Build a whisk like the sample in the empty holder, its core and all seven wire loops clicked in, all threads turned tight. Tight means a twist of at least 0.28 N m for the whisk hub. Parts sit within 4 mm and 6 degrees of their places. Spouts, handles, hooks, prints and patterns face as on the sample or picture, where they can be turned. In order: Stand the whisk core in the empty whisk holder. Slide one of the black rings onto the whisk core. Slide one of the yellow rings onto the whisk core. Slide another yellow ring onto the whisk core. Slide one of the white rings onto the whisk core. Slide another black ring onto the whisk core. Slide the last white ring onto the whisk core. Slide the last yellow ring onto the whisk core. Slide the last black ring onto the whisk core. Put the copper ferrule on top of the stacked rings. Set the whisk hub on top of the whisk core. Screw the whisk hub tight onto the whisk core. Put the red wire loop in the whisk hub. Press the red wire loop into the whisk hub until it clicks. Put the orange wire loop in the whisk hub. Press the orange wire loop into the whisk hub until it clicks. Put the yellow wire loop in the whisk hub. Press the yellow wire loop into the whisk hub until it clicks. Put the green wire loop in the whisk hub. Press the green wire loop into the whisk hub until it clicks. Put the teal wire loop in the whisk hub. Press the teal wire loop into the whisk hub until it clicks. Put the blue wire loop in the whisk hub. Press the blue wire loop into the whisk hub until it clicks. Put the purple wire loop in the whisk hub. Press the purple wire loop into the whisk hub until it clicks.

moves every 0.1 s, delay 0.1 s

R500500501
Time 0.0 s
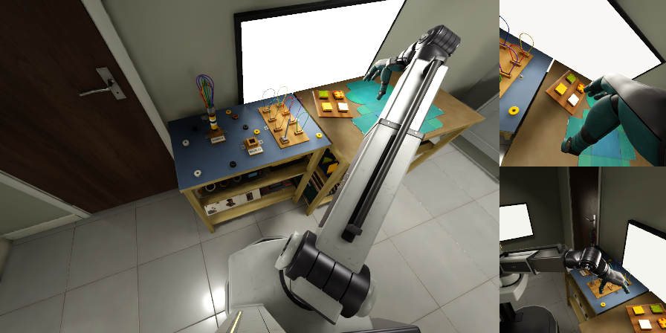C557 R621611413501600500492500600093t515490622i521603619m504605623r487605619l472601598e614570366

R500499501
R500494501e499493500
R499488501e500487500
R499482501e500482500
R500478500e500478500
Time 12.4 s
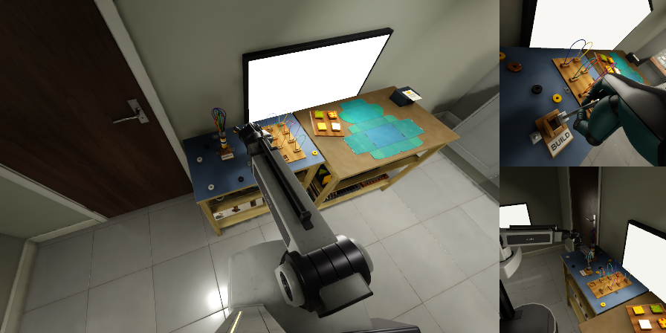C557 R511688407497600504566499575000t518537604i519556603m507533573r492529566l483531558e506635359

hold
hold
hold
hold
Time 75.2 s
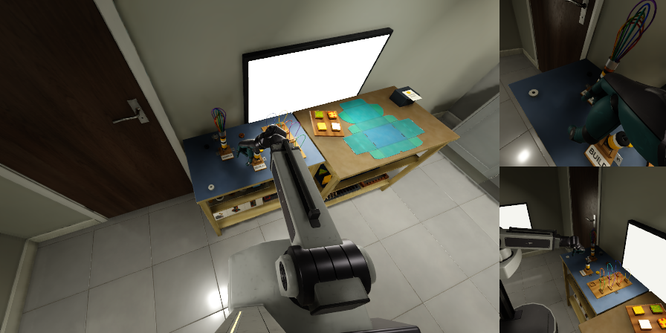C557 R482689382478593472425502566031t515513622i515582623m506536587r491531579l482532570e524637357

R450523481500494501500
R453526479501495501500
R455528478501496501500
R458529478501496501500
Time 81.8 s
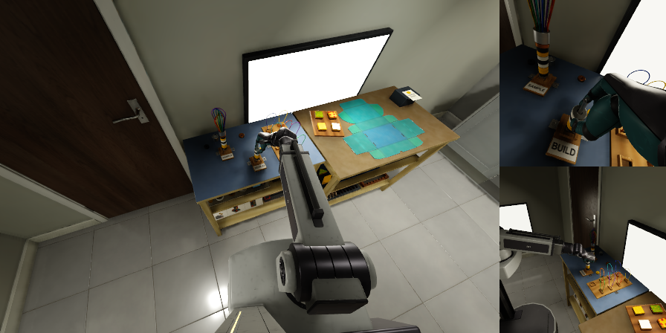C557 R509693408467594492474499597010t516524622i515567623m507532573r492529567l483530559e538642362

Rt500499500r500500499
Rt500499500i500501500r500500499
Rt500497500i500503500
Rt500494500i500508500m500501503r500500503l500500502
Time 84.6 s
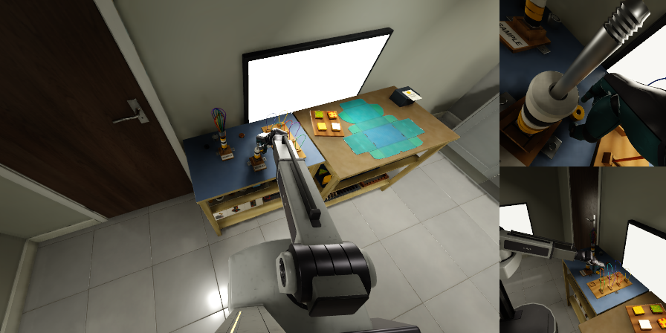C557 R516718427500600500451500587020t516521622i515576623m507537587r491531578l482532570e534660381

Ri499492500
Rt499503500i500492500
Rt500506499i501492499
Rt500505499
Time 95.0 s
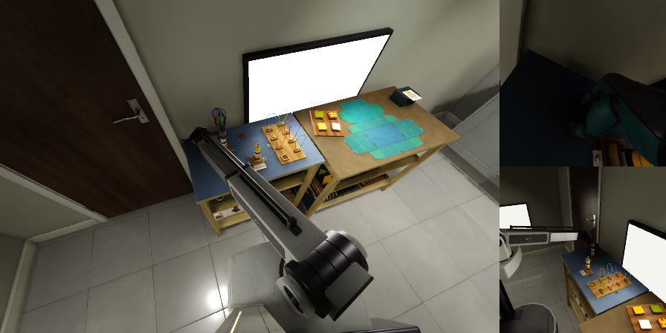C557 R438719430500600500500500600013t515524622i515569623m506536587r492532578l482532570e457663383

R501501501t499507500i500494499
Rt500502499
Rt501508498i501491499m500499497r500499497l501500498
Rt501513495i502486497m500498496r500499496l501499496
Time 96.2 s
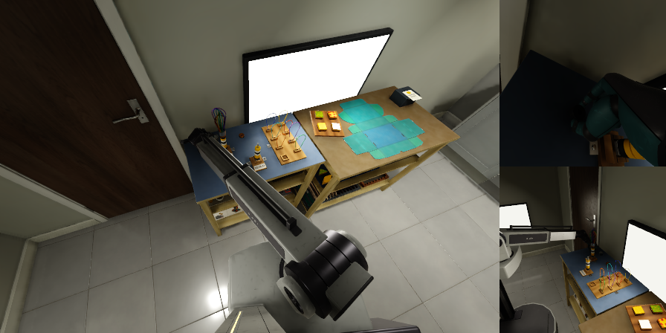C557 R437712425502600501502499600008t515525622i516564622m507532576r492529569l484530560e455655375

R521477455502505497500m500500496r500499496l500501498
R530476461501506498500
R537474468500507499500
R543473478499507499500m500500497r500501498
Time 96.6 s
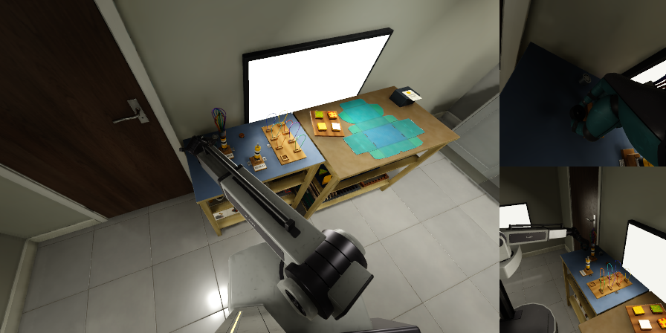C557 R451702404505600504509495599008t515525622i516564622m507532572r492528566l483531557e467647354

R547472486499508500500
R549473493499508501500
R551474499499508501500
R552475502499508501500
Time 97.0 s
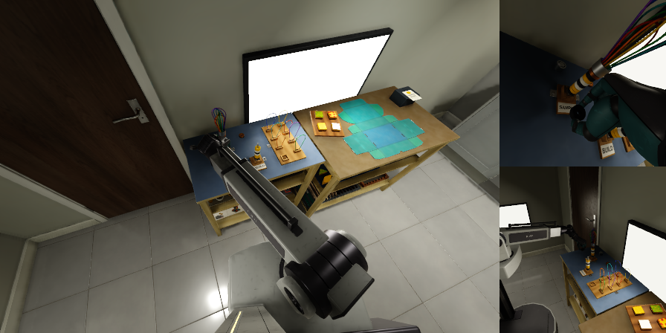C557 R468689401505600503521496598008t515525622i516564622m507532570r493529565l483531557e480635352

R552476505500508502500
R553478507500508502500
R553481509499509501500
R551485510499508501500
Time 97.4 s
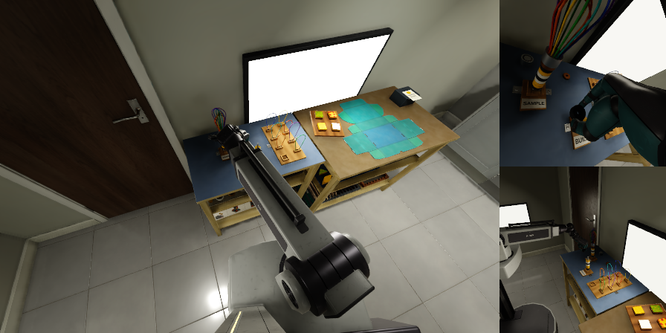C557 R493678403501600501534498594008t515525622i516564622m507532570r493529565l483531557e498627353

R547488510499507501500
R537495509499506501500
R524502507500504500500
R512503504
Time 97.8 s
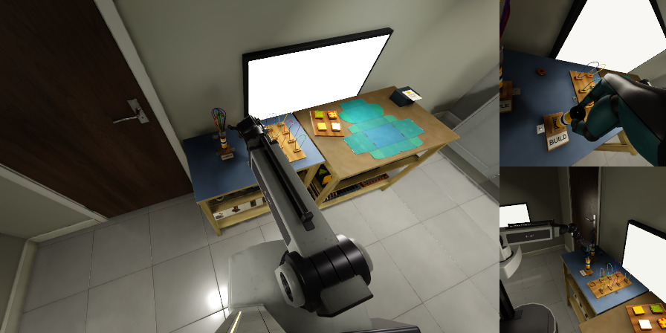C557 R508676406499600500542500591008t515525622i516564622m507532570r493529565l483531557e509625357

hold
hold
Rt503516496r499500498
hold
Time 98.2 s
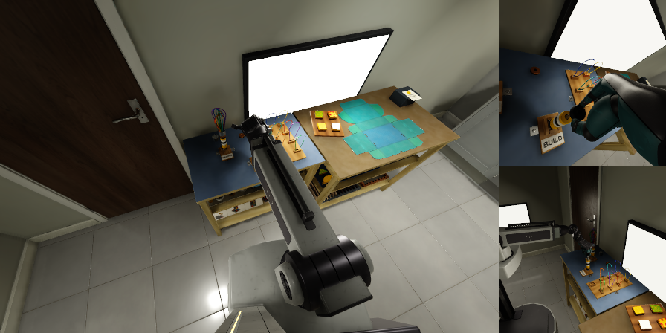C557 R510676407500600500542500591008t515525622i516564622m507532570r492529565l483531557e510625357

hold
R501501501
hold
hold
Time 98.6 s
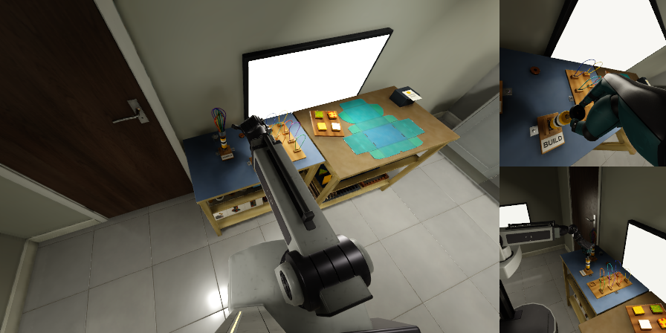C557 R510676407500600500542500591008t516525622i516564622m507532570r492529564l483531557e509625357

hold
R501505502
R502510503
R502515502
R501518501
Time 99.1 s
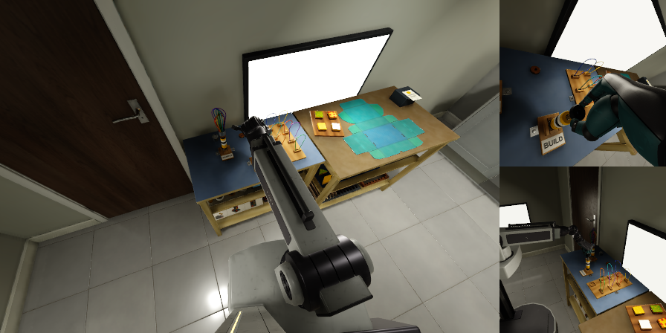C557 R510680408500600500542500591008t516525622i516564622m507532570r492529564l483531557e510628357

R500518501
R501517501
R501510501
hold
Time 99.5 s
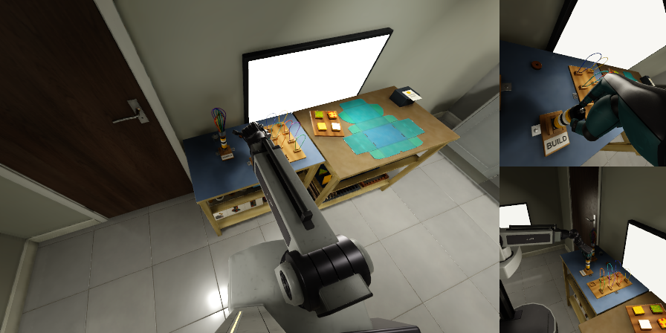C557 R510687408500600501542500591008t516525622i516564622m507532570r492529564l483531557e510634358

hold
Rt500512497i501490498
Rt500504499i500497499r500500499
Rt500499500i500501500r500500501l500500501
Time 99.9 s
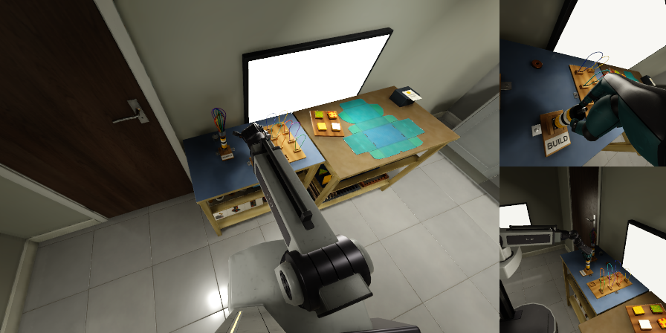C557 R510687408500600501542499591009t516524622i515564622m507532570r492529564l483531557e510633358

Rr499500500l499500500
Ri500501500r500500499l501500500
Rt501500500i500501500r500500499l501500500
Rt501497500i500503500
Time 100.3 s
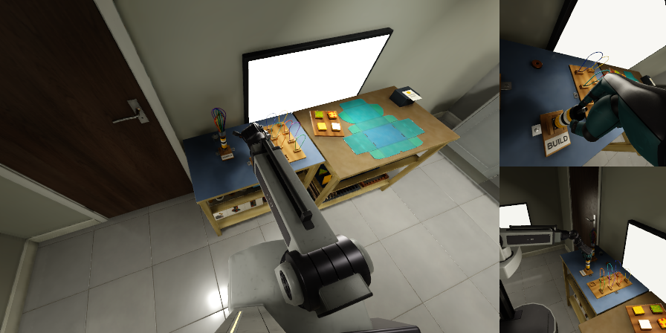C557 R510687408500600501542500591011t516523622i515566623m507532570r492528565l483531557e510633358

Rt500493499i500509500m500500504r500500503l500500504
Rt499491500i500512500m500501506r500499505l500500505
Rt499491500i500512500m499503512r499502509l500501509
Rt499491500i500510500m499503508l500500505
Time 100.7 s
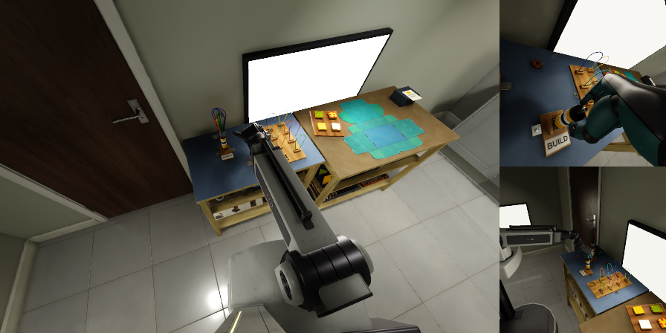C557 R510687408500600501542499591026t516514622i515578623m507533577r492528571l482531562e510633358

Rt499495500m500501504r500501504l500500503
Rt500499500m500501503r500501503l500500505
Rt500502500m500501503r500501503
R500499501m500501503l500501502
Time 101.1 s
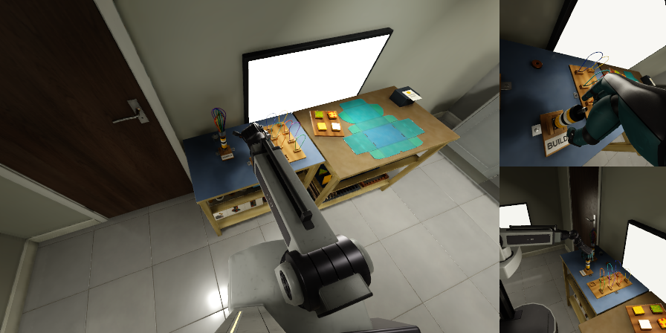C557 R510687408500600501542499591034t515510622i515584623m507535582r492530576l482531567e510633358

R496495506500499502500m500501503r500501501l500501502
R491493513500496503500l500501502
R485501523501492506500m500501502
R480512532502489508500
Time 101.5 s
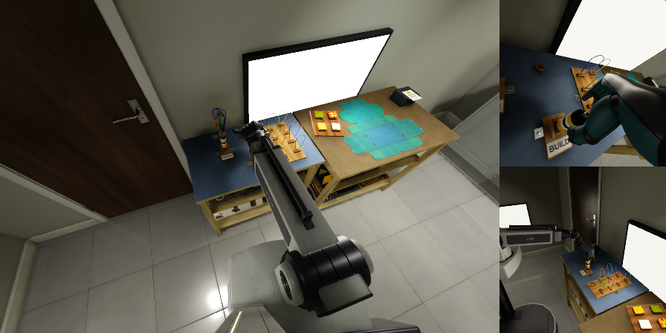C557 R507685411497600501538501592034t515511622i515584623m507536585r491532578l482532570e509633362

R480520538503488509500
R483525541503487510500
R486526542503486509500
R488526543503485509500
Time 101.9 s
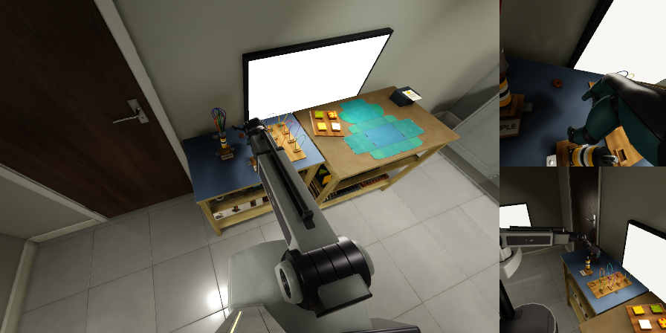C557 R498694428484599502520502598034t515511622i515584623m507536586r491532578l482532570e511642378

R488524545502484509500
R487523544501484509500
R487523541501485508500
R488524537501486507500
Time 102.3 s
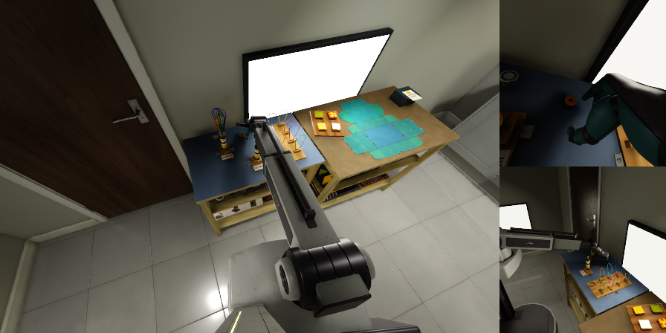C557 R490706448471596497493501600034t515511622i515584623m507536586r491532578l482532570e516653399

R492522526500490505500
R496517514500495503500
R499510505
R500504501
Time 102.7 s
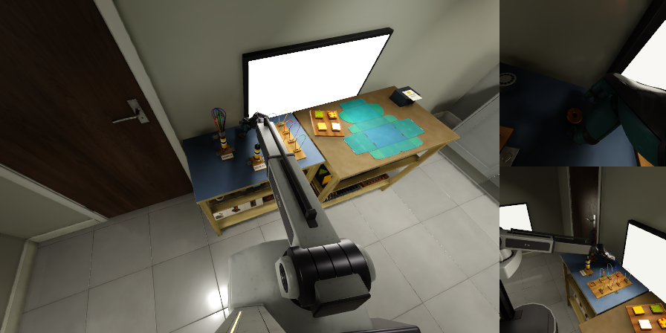C557 R488713456467594494483501599034t515511622i515584623m507536586r491532578l482532570e517661408

hold
hold
R499506500500500501500t500501500i500499500
R498512500t500505500i500495500
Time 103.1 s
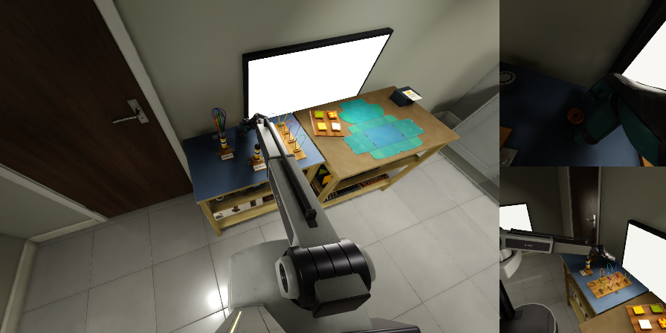C557 R488714456466594494483500599034t515511622i515584623m507536586r491532578l482532570e517662408

R499512501t500508500i500492500
R500510500t500510500i500490500
R501506500i500490500
R501502500t500505500i500490500
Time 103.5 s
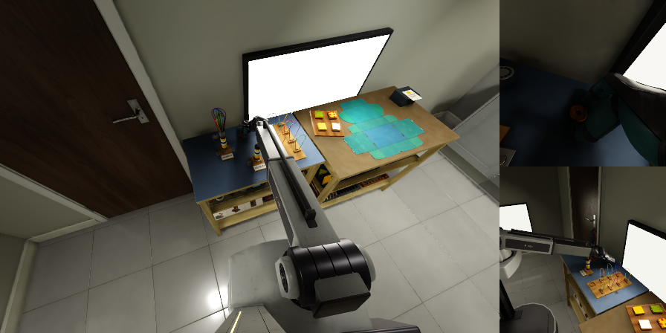C557 R487718456466594494483500599021t515520622i516574623m507537586r491532578l482532570e517666409

Rt499505500i499495500
Rt499506500i500496500
R500502501t499502499i500496499
Rt500507498i502490499m500499498r500499497l501500498
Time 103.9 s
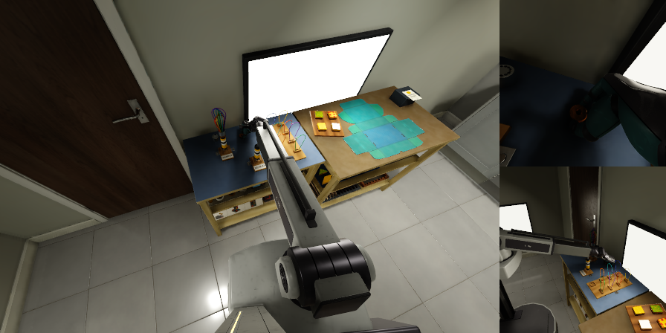C557 R487718456466594494483501599015t516522622i515568623m507537586r491532578l482532570e517666409

Rt500513496i502485497m500498496r500499496l501499496
Rt500515496m500498496r500499496l502499496
R500500500t501517496i502485497m500498496r500499496l502499496
R502492497t500516496m500498496r500499496l501500496
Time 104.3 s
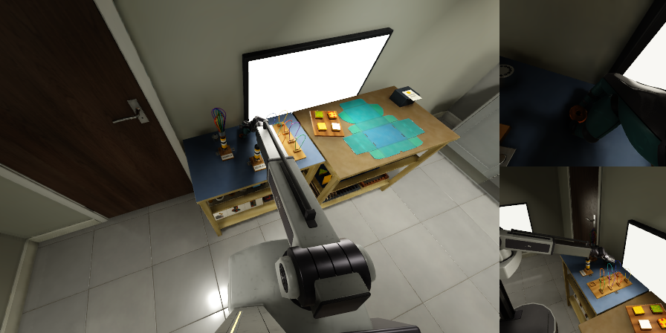C557 R487718456466594494483501599013t516522622i515565623m507534582r492530574l483531565e517666409

R504481492t501514497i502487498m500499496r500499496l501499496
R509470481500499500500t500509498i501493499m500499496r500499496l501499496
R514463470t500507499i500495499m500499496r500499496l501500497
R518460463500499500500t501509498i501494499m500499496r500499496l500501499
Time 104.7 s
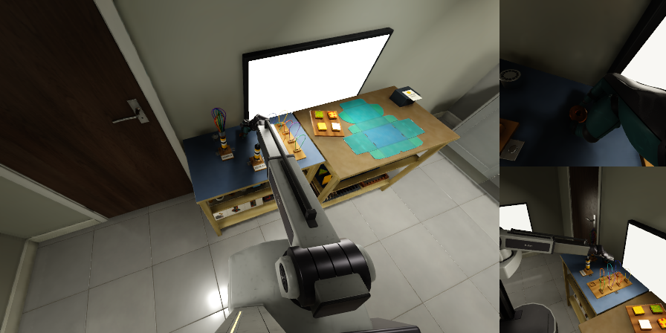C557 R490709449466594494483500598013t515521622i516565623m507533577r492529570l484530560e520655400

R519460461500498500500t501512498i501492499m500499496r500499496l500501499
R517458462499498500500t501513497i501490498m500500496r500500496l500501499
R516456464499498500500t501514497i501488498l500500499
R517456464499498500500t502515496i502486497m500500497r500500497l500500499
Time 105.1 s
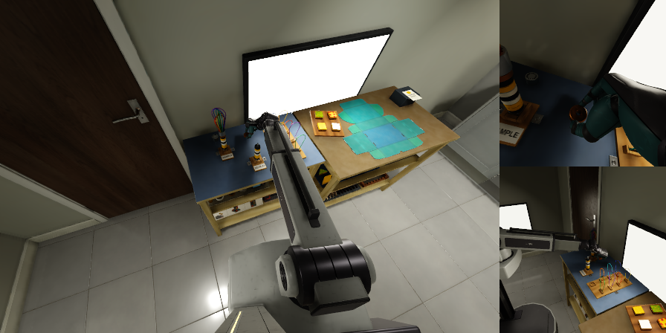C557 R497691433466594493481500598012t515522622i515566623m507532573r492529567l483531558e527639383

R518458463499498500500t502516496i503485497r500500497
R521468460499497500500i502485497r500500497
R523480460500496501500
R518494469500497501500
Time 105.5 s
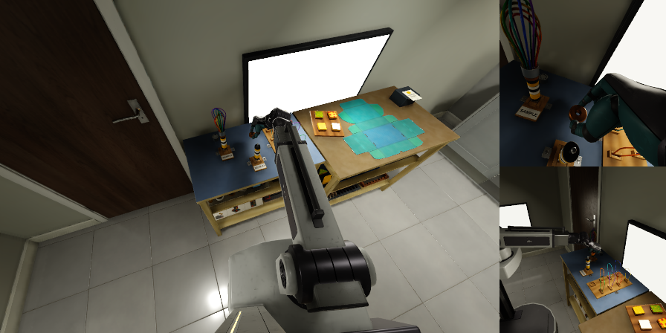C557 R505675415467594492477500597012t516522622i516565623m507532570r492529564l483531557e535627366

R512505480500498500500
R506507491t501514497i502488498
R503502498t500509498i501493499
R501500501t500508498i500495499m500500501l501500501
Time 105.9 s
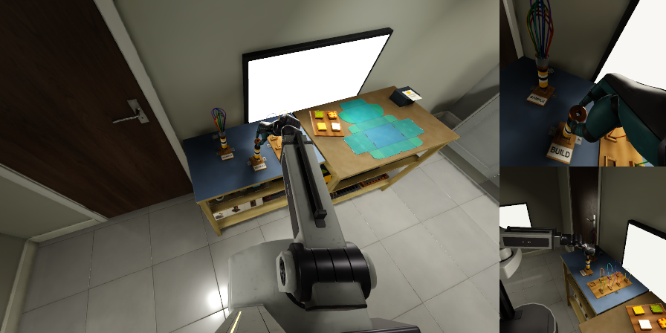C557 R510676407467594492475500597012t516521622i516565623m507532570r492529564l483531557e538628361

Ri500495499m500500502r499501500l501500502
Rt501509498l501500503
R500503503m500501502
R500507505
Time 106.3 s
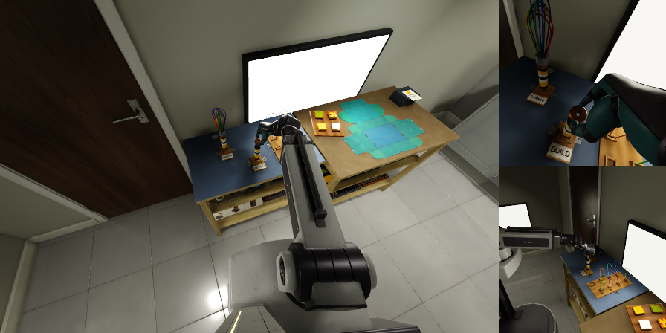C557 R510676407467594492475500597013t516521622i515566623m507532572r492529566l483531558e538628361

R500510505
R500512502
R501513500
R501515500t500509498i501492499r500500499
